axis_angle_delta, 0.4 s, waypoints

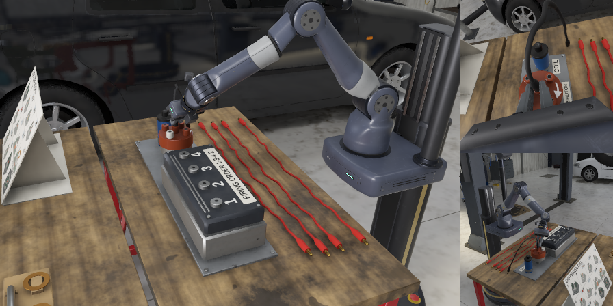R 627 -245 163, 15 -69 -70, -98 -21 0, 15. Base. Camera 1002 1025 779, -36 -80 -49, -92 39 3

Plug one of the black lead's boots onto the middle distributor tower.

position: -0.1 0.1 0.2; rotation: 0.13 0.97 0.22 0.2; gripper: 3.0
base: 0.0 0.0 0.0
